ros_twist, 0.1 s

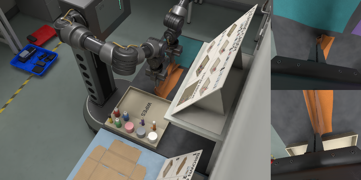R 464 -97 74, 0 0 -100, 100 8 0, 2. L 449 98 74, 0 0 -100, 100 8 0, 2. Base. Camera 947 -884 1253, -38 47 -80, 83 54 -8

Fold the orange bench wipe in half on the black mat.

right_twist: {linear: {x: 0.044, y: 0.003, z: 0.080}, angular: {x: 0.00, y: 0.00, z: 0.00}}
right_gripper: {position: 0.000}
left_twist: {linear: {x: 0.048, y: 0.003, z: 0.082}, angular: {x: 0.00, y: 0.00, z: 0.00}}
left_gripper: {position: 0.001}
cmd_vel: {linear: {x: 0.000, y: 0.000}, angular: {z: 0.00}}
